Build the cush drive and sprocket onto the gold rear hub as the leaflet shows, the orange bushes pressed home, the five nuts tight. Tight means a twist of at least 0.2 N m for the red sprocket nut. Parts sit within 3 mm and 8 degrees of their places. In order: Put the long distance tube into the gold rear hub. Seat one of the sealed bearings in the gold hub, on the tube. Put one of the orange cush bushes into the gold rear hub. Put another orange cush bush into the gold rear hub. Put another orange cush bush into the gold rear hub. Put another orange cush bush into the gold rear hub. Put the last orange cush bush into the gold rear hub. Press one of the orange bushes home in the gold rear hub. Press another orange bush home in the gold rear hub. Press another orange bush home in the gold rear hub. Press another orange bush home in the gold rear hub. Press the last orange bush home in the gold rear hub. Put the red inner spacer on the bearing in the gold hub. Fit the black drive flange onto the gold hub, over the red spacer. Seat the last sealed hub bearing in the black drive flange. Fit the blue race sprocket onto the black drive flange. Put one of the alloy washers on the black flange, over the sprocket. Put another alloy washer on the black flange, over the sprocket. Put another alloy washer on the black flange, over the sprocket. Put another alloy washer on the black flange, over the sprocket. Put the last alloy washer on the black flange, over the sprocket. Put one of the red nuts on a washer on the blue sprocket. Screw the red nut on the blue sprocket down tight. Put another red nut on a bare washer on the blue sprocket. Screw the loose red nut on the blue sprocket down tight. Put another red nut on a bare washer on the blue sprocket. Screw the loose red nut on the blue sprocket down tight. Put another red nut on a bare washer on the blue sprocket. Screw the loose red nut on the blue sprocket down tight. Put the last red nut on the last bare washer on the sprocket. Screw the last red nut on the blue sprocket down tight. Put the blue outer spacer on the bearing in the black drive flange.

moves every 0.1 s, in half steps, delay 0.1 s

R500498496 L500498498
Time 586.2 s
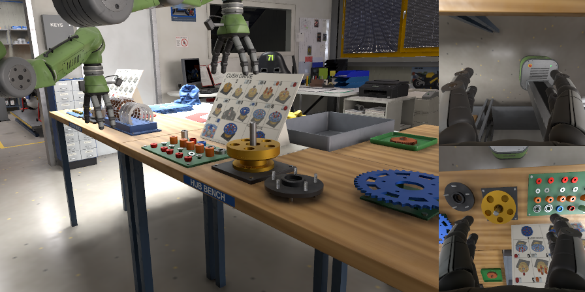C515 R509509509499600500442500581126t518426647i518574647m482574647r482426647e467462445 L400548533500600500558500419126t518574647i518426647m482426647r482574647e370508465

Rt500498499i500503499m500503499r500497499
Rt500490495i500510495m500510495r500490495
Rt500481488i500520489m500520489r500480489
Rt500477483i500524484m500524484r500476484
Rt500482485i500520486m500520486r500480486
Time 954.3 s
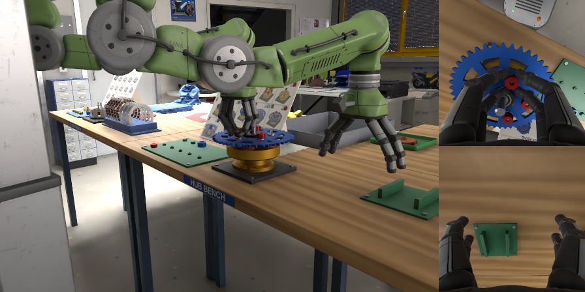C515 R571555431500600500441500580126t519419643i518580643m482581643r482419643e498503407 L510551492500600499405500532010t519513646i518487646m482487647r482513647e436497475

L496500500500380500500
L496498500500380500500
L496498502500380500500
L498498500500380498500e500488500
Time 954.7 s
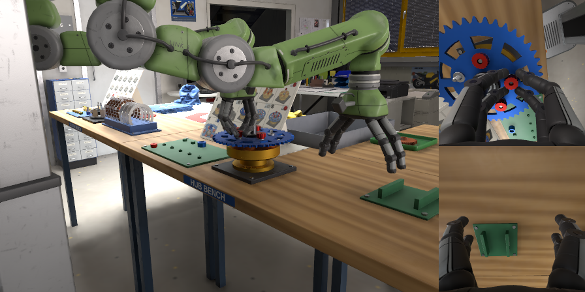C515 R571555431500600500441500580126t519419643i518580643m482581643r482419643e498503407 L510551492500600499416499446010t519513646i518487646m482488647r482513647e435492475

L498498500502380500500e500500500
L498498498500380500500e502504500
L498498498500382500500
L496500500500380500500t500497500i500501501m500503500r500497500
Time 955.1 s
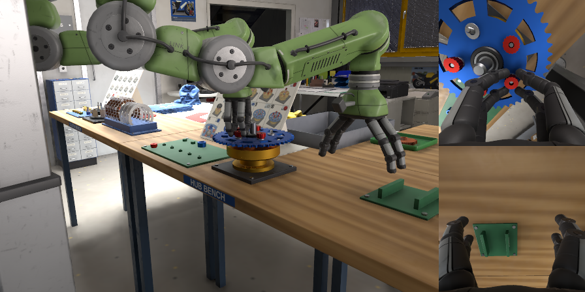C515 R571555431500600500441500580126t519419643i518580643m482581643r482419643e498503407 L510551492500600500490500400009t519513646i518488646m482487647r482513647e435492475

L496500500500380500500t500495500i500504501m500505500r500494500
L496500500500388500500i500504500
L498500500502430498500t500495500i500506500m500505500r500494500
L498500500502476500500t500495500i500506500m500505500r500495500
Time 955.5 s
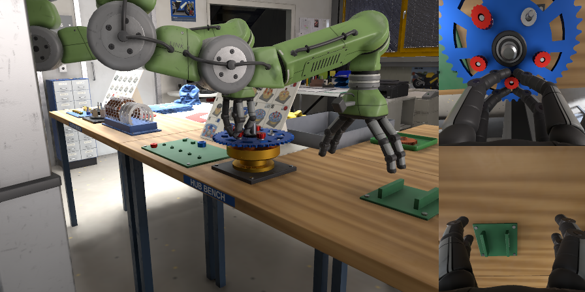C515 R571555431500600500441500580126t519419643i518580643m482581643r482419643e498503407 L510551492500600500560500420001t519508647i518492647m482492647r482508647e435488475

L496498498500496500500t500498499i500504498m500503498r500496498
Lt500493497i500511495m500511495r500488495
Lt500488494i500518491m500518491r500482491
L498498500500510500500t500484492i500522488m500523488r500477488
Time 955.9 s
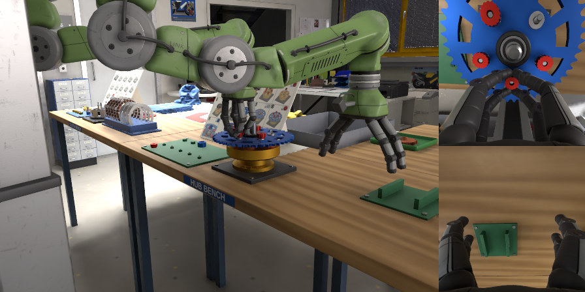C515 R571555431500600500441500580126t519419643i518580643m482581643r482419643e498503407 L510551492500600500562500421000t519506646i518494646m482494646r482505646e435487475

L496498500500550500500t500488494i500518491m500519491r500482491
L496498500500594500500
L498498500500616500500t499488494i500519490m500519491r500480490
L496500500500620500500t499486493i500521489m500521489r500478488
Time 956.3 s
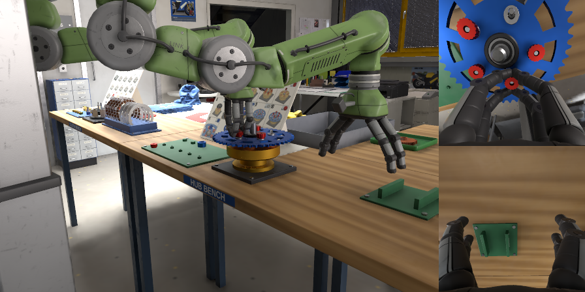C515 R571555431500600500441500580126t519419643i518580643m482581643r482419643e498503407 L510551492500600500508500400000t519505646i518494646m482495646r482505647e435490475

L496500498498622500500t499485492i500524487m500523487r500476486
L496498498498620500500t500484491i500525486m500524486r500474485
L496498500500620500500
L498500500500620498500
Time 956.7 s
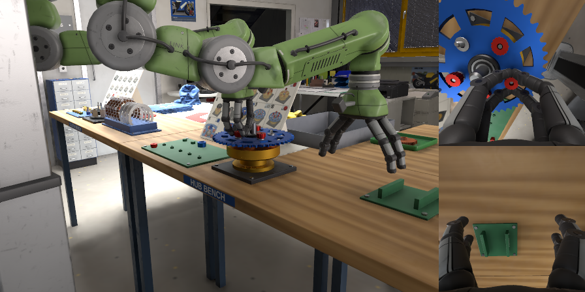C515 R571555431500600500441500580126t519419643i518580643m482581643r482419643e498503407 L510551492500600500427500432000t519505646i518494646m482495646r482505647e435493475

L498498500500620500500
L498498500500620500500
L498500500500620500500
L498498498500620500500
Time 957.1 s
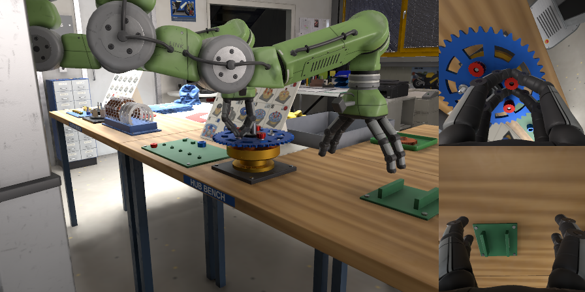C515 R571555431500600500441500580126t519419643i518580643m482581643r482419643e498503407 L510551492500600500401500514000t519505646i518494646m482495646r482505647e435497475

L496498498500620500500
L496500498500620500500
L496500498500622500500
L496498498500622500500
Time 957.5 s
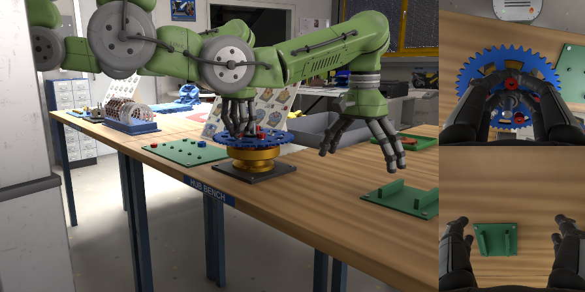C515 R571555431500600500441500580126t519419643i518580643m482581643r482419643e498503407 L510551492500600500449500586000t519505646i518494646m482495646r482505647e436500475

L496498500500620500500
L496500498500620500500
L496500498500620500500
L496498500500620500500
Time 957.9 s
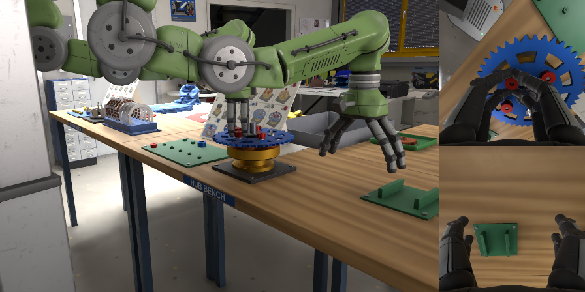C515 R571555431500600500441500581126t519419643i518580643m482581643r482419643e498503407 L510551492500600500536500593000t519505646i518494646m482495646r482505647e436504475

L498498500500620500500
L498498500500620500500
L498498500500620500500
L498498500500620500500
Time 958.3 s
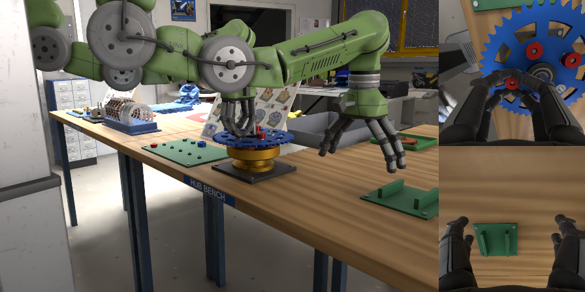C515 R571555431500600500441500580126t519419643i518580643m482581643r482419643e498503407 L510551492499600500595500530000t519504646i518494646m482495646r482505647e438508475

L498498500500620500500
L498498500500612498500t499485492i500524486r500475486
L496498500500570498500t499490495i500517491m500517491r500482490
L496498500500526500500t500500499i500504497m500503497r500496497
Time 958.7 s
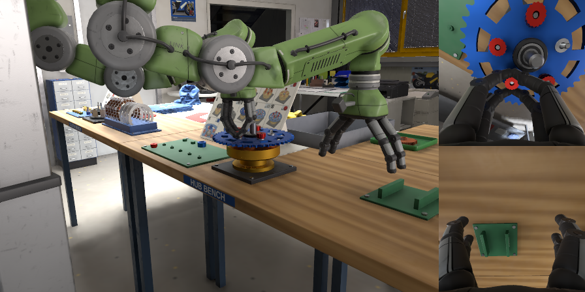C515 R571555431500600500441500580126t519419643i518580643m482581643r482419643e498503407 L510551492500600500591500458000t519505646i518494646m482495646r482505647e438511475

Lt500508501i500494500m500493500r500507500
Li500493500m500492500r500507500e506520500
hold
Lt500504501i500496501
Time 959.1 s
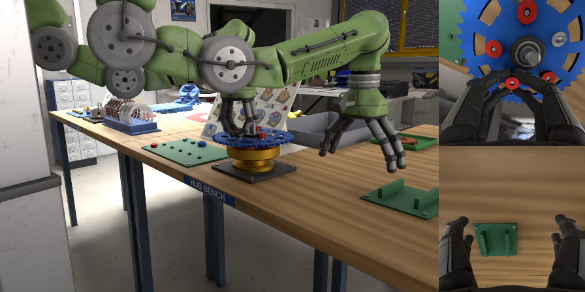C515 R571555431500600500441500580126t519419643i518580643m482581643r482419643e498503407 L510551492500600500590500456006t519511646i518489646m482488646r482511647e438512475

L498500500
hold
Lt500503501
Lt500504501
hold
Lt500504501
L498500500500492500500t500504501
L498498500500450500500t500504501
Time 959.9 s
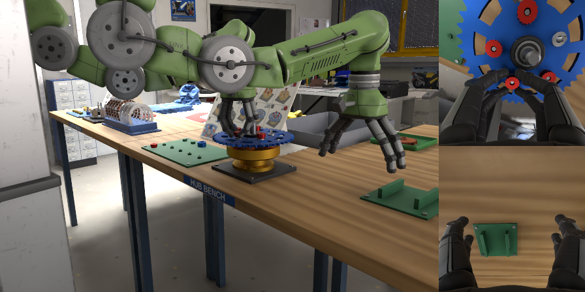C515 R571555431500600500441500580126t519419643i518580643m482581643r482419643e498503407 L510551492500600500591500458009t518512646i518487647m482487646r482513647e439512475

L498496500500406500500
L498496502500384500500
L496498500500380500500
L496498500500380500500t500498500
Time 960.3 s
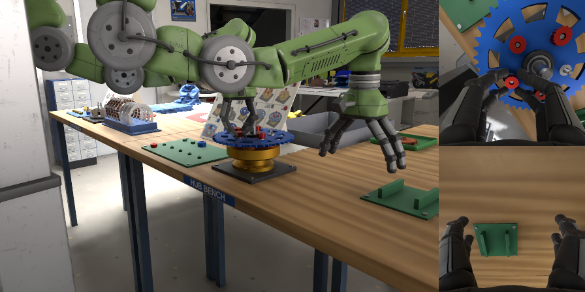C515 R571555431500600500441500580126t519419643i518580643m482581643r482419643e498503407 L511551492499600500594501535013t518516647i518487647m482487646r482513647e438508475

L496498500500380500500
L496498500502380500500
L498498500502380500500t500499500
L498498500500382500500e498486500
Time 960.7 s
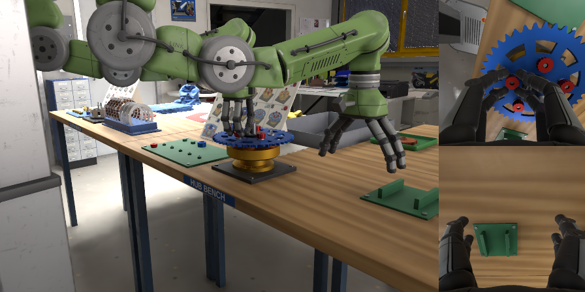C515 R571555431500600500441500580126t519419643i518580643m482581643r482419643e498503407 L510551492499600500531500595011t518514647i518487647m482487646r482512646e437503475

L498498500500382500500
L498498500500380498500
L496500500500380498500
L496500500500380500500
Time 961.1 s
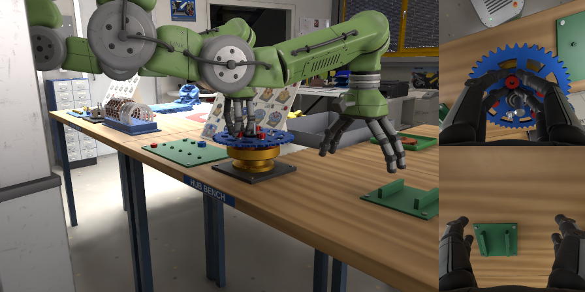C515 R571555431500600500441500580126t519419643i518580643m482581643r482419643e498503407 L510551492500600500446500584010t518513647i518487647m482487646r482512647e436499475

L496498500500380500500
L496498500500380500500
L496498500500380500500e498486500
L498498500500380498500
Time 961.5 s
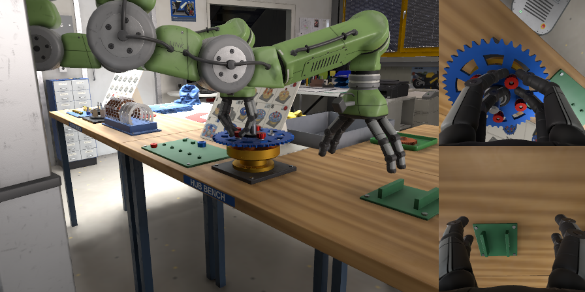C515 R571555431500600500441500580126t519419643i518580643m482581643r482419643e498503407 L510551492500600500401500510010t518513647i518487647m482487646r482512647e435495475

L498498500500380498500e500490500
L498500500500380500500m500499501
L498500500500378500500
L496498500500378500500e500492500
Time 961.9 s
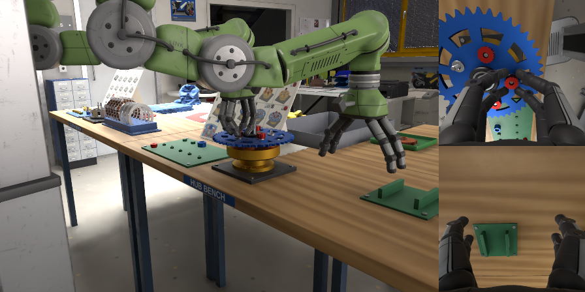C515 R571555431500600500441500580126t519419643i518580643m482581643r482419643e498503407 L510551492500600500430500428010t518513647i518487647m482487647r482512647e435492475

L496498500500380498500
L496498500500382500500
L496498500500380500500t500496500i500503500m500503500r500497500
L498500500500380500500t500494500i500505500m500506500r500495500
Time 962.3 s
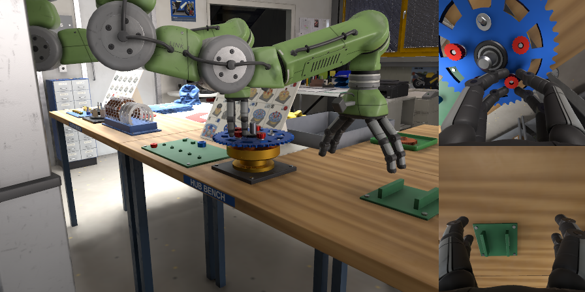C515 R571555431500600500441500581126t519419643i518580643m482581643r482419643e498503407 L510551492500600500512500401009t518513647i518488647m482487647r482512647e435489475

L498504500500388500500t500494500i500506500
L498502500500428500500t500494500i500506500m500506500r500495500
Lt500498499i500502499m500502499r500499499
Lt500492496i500510495m500511495r500490495
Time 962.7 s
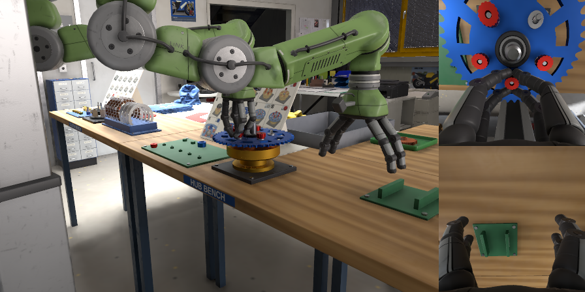C515 R571555431500600500441500580126t519419643i518580643m482581643r482419643e498503407 L511551492500600500562500421000t518507647i518493647m482493647r482507647e435486475

Lt500487494i500517491m500518491r500483492
L496498500500508498500t500486494i500519491m500519491r500482492
L496498500500550498500
L496498500500594500500r500483492
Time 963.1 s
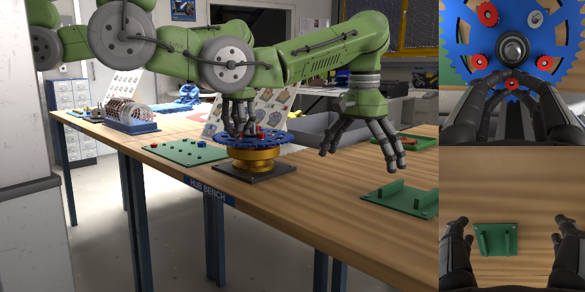C515 R571555431500600500441500580126t519419643i518580643m482581643r482419643e498503407 L510551492501600500549500413000t519505646i518494646m482495646r482506646e434487475

L498498498500616500500t500487493i500519490m500519490r500481490
L498498498500620500500t500485492i500522488m500521488r500479489
L496498500500620500500t500484491i500524487m500523487r500477487
L496498500500620500500i500525486m500524486r500476487
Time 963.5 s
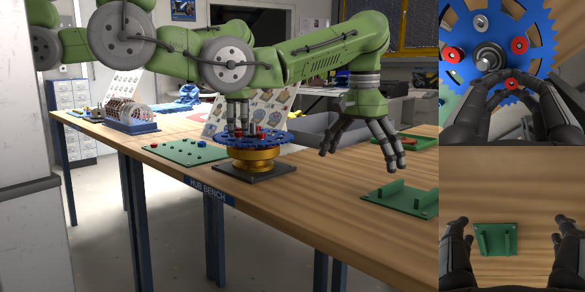C515 R571555431500600500441500580126t519419643i518580643m482581643r482419643e498503407 L510551492500600500464500407000t519504646i518494646m482495646r482506646e435490475

L498500500500620500500
L498498500500620500500
L496498500500620500500
L498498500498620500500
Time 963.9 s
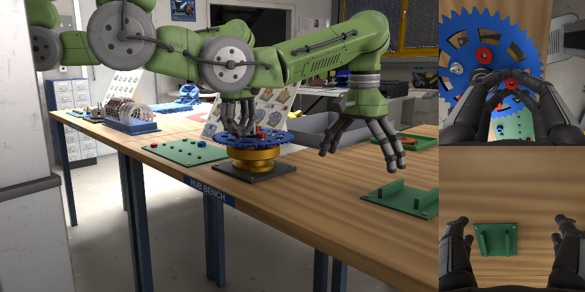C515 R571555431500600500441500580126t519419643i518580643m482581643r482419643e498503407 L510551492500600500405500470000t519504646i518494646m482495646r482505646e435494475

L498498500498620500500
L498498498500620498500
L496498498500620498500
L496500498500620500500
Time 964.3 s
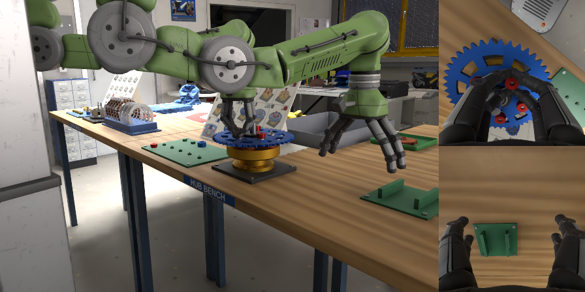C515 R571555431500600500441500580126t519419643i518580643m482581643r482419643e498503407 L510551492500600500417500556000t519504646i518494646m482495646r482506646e435497475

L498500498500620500500
L496498498500622500500
L496498500500620500500
L496500500500620500500i500524486
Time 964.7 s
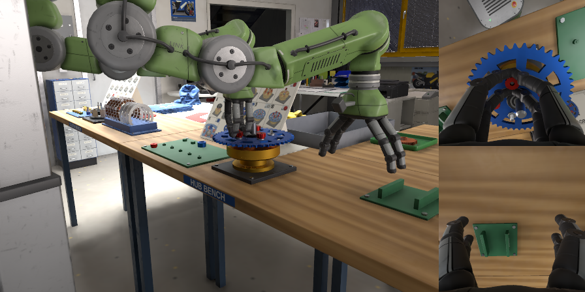C515 R571555431500600500441500581126t519419643i518580643m482581643r482419643e498503407 L511551492500600500492500600000t519504646i518494646m482495646r482506646e436501475

L496500500500620500500
L496498500500620500500
L496498500500620500500
L498500500500620500500
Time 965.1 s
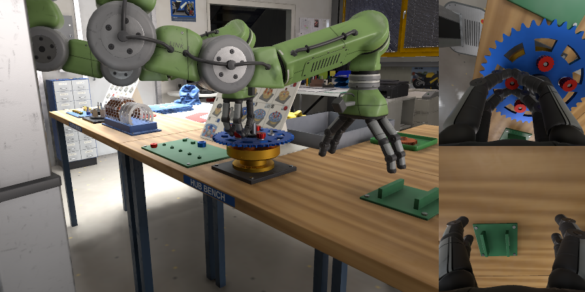C515 R571555431500600500441500581126t519419643i518580643m482581643r482419643e498503407 L510551492499600500573501568000t519504646i518494646m482495646r482506646e437505475

L498500500500620498500
L496498500500620498500
L496498500500620500500
L498500500500612500500m500523487r500477487
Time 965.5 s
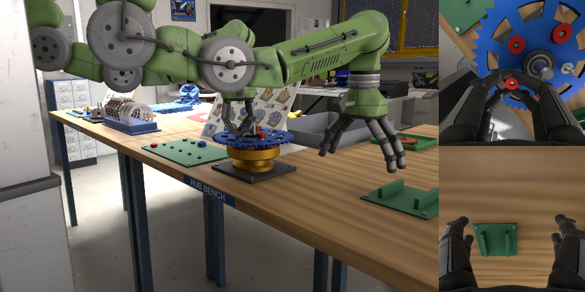C515 R571555431500600500441500580126t519419643i518580643m482581643r482419643e498503407 L510552492500600500599500485000t519504646i518494646m482495646r482506646e437508475

L498498498500570500500t499490494i500517491m500516491r500484491
Lt499500498i500504497m500503497r500497497e508532500
L498498500500504498500t500508500i500494500m500493500r500506500
Li500493501m500492501r500507501
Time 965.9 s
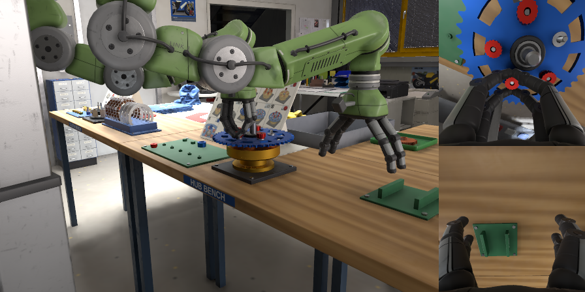C515 R571555431500600500441500580126t519419643i518580643m482581643r482419643e498503407 L511552492500600500590500456000t518507646i518494646m482494646r482507645e438510475

L496498498
Lt500505502i500495501r500504501
Li500498500e512524504
L498500502t500503501
Lt500503501
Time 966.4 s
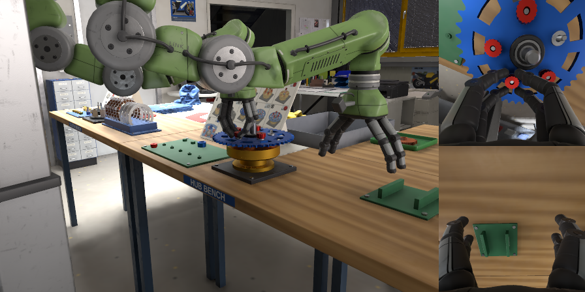C515 R571555431500600500441500580126t519419643i518580643m482581643r482419643e498503407 L510551492500600500590500456009t518512646i518487647m482487647r482513647e437510475

Lt500504501
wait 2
L498496500500452500500
L498494500500402500500
L498496500500384500500
L498498500500384500500t500500501
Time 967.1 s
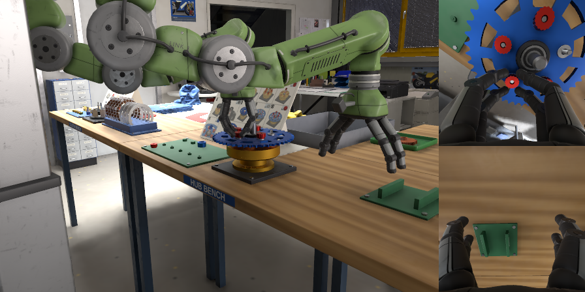C515 R571555431500600500441500580126t519419643i518580643m482581643r482419643e498503407 L510551492500600500600500500012t518515647i518487647m482487647r482513647e437507475

L496498500500382500500t500498500
L496498500500382500500
L496498500500384500500t500498499
L498498500500384500500
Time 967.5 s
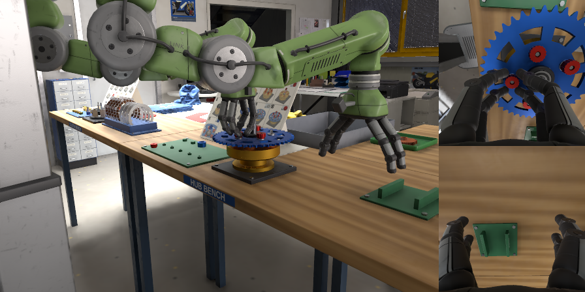C515 R571555431500600500441500580126t519419643i518580643m482581643r482419643e498503407 L510551492499600500564500577011t518514647i518487647m482487647r482513647e436502475

L498498500500382500500
L498500500500384500500
L498498500500382500500e500488500
L496498500500382500500
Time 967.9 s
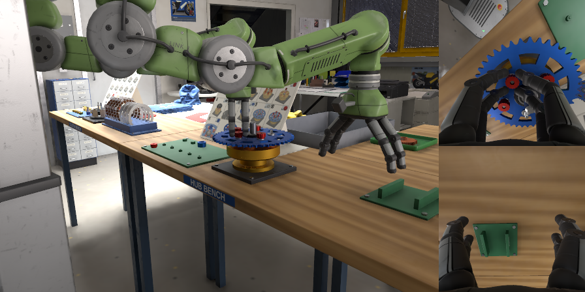C515 R571555431500600500441500580126t519419643i518580643m482581643r482419643e498503407 L511551492499600500482500598010t518513647i518487647m482487647r482513647e436498475

L496498500500384500500
L496498500500384498500
L496498500500382500500
L496500500500384500500
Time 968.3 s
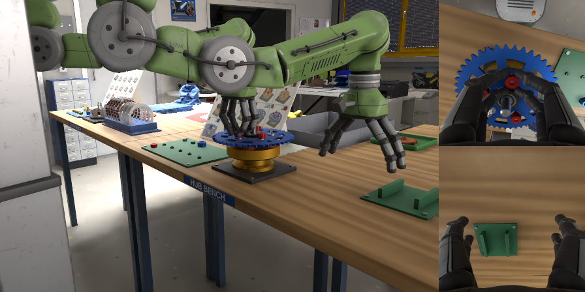C515 R571555431500600500441500580126t519419643i518580643m482581643r482419643e498503407 L510551492500600500413500549010t518513647i518487647m482487647r482513647e435494475

L498498500500384500500
L498498500500384500500
L498498500500384498500
L498500500500382498500
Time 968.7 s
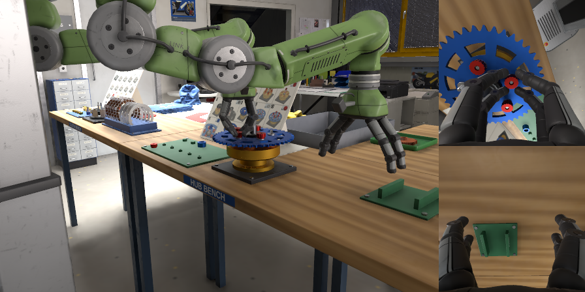C515 R571555431500600500441500580126t519419643i518580643m482581643r482419643e498503407 L510551492500600499406500465010t518513647i518487647m482487647r482513647e435489475

L496498500500384500500
L496498500500384500500
L498498500500382500500
L498500500500384500500t500497500i500502500m500504500r500497500
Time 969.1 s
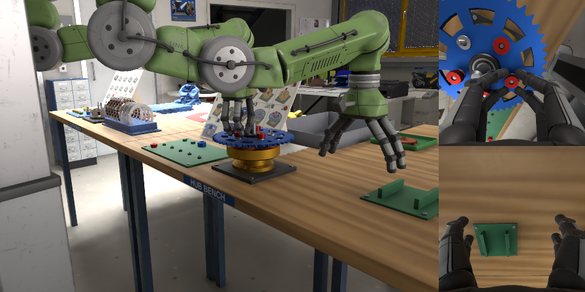C515 R571555431500600500441500580126t519419643i518580643m482581643r482419643e498503407 L510551492501600500467500406009t518513647i518488646m482487647r482513647e435485475

L498502500500384500500t500495500i500504500m500506500r500495500
L496504500500390500500i500505500
L496502500500432500500t500495500i500505500m500506499r500495500
L496500500500476500500t500495500i500505500r500495500
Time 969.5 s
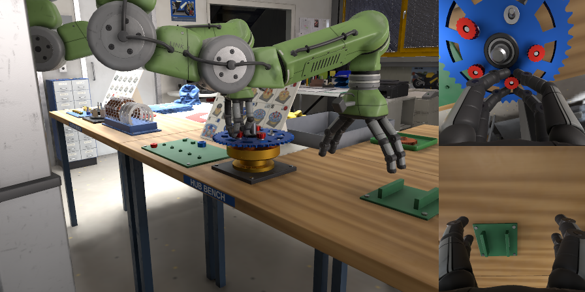C515 R571555431500600500441500580126t519419643i518580643m482581643r482419643e498503407 L510551492500600500545500411001t518509647i518491647m482492647r482509647e435483475

Lt500498499i500503499m500504498r500497499
Lt500493496i500511495m500512495r500489495
L496500500500508500500t500487493i500519490m500520490r500481490
L498500498500548500500t500478488i500531481m500532481r500469481
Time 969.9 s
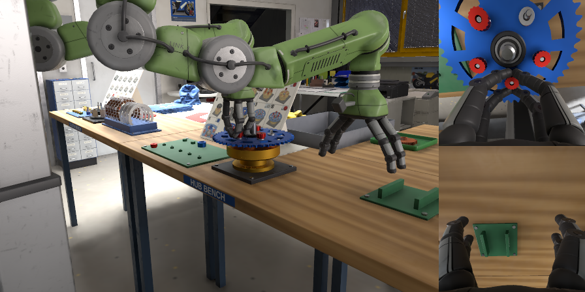C515 R571555431500600500441500580126t519419643i518580643m482581643r482419643e498503407 L510552492500600500549500413000t518506646i518494646m482495646r482507646e435483475

L496500498500592500500t500470480i500540469m500541468r500459468
L496500500500612498500t500470479i500542466m500542465r500457465
L496498500500616498500t500467475i500546460m500545459r500454459
L496498498500616500500t500465472i500548455m500547454r500451454
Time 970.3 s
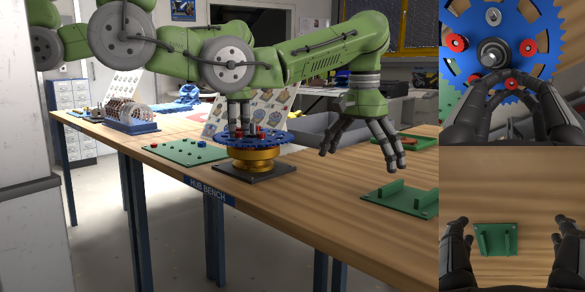C515 R571555431500600500441500580126t519419643i518580643m482581643r482419643e498503407 L510552492500600500484500401000t519503645i518494646m482497646r482506646e434486475

L498498500500616500500
L498498500500616500500t499466473
L498498500500618500500
L498498500500618500500
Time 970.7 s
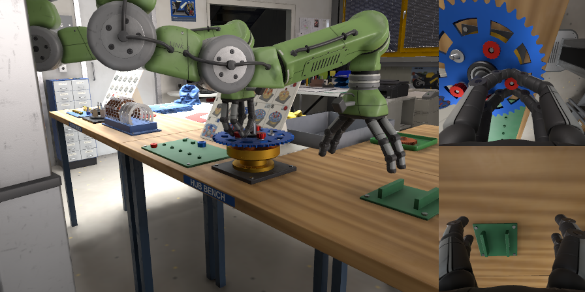C515 R571555431500600500441500580126t519419643i518580643m482581643r482419643e498503407 L510552492500600500414500448000t519503645i518494646m482497645r482506646e435489475

L498498500500616500500
L496498498500616500500
L496498498500616500500
L498498500498616500500
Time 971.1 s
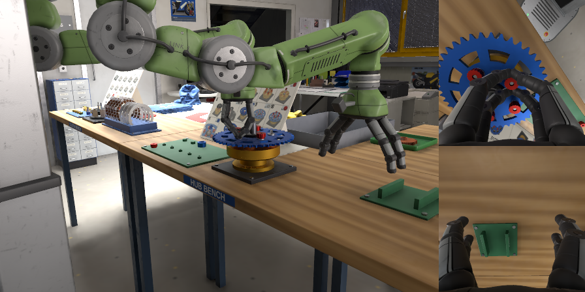C515 R571555431500600500441500580126t519419643i518580643m482581643r482419643e498503407 L510552492500600500405500532000t519503645i518494646m482497645r482506646e435493475

L498498498498616500500
L496498498500618500500
L496498498500618500500
L498498498500616500500
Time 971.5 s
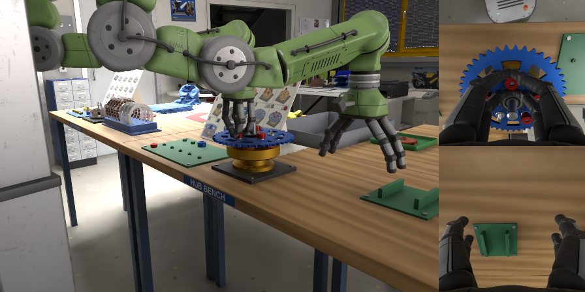C515 R571555431500600500441500580126t519419643i518580643m482581643r482419643e498503407 L510552492499600500464500593000t519503645i518494646m482497645r482506646e436496475

L496498498500616500500
L496498498500616498500
L496498500500618500500
L496498500500616500500
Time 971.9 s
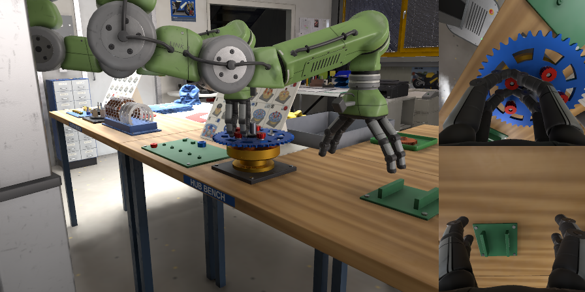C515 R571555431500600500441500580126t519419643i518580643m482581643r482419643e498503407 L510552492500600500548500588000t519503645i518494646m482497645r482506646e436500475

L496498500500616500500
L496498500500618500500
L496498500500616500500
L498498500500616498500t500470478i500544463m500543463r500456463
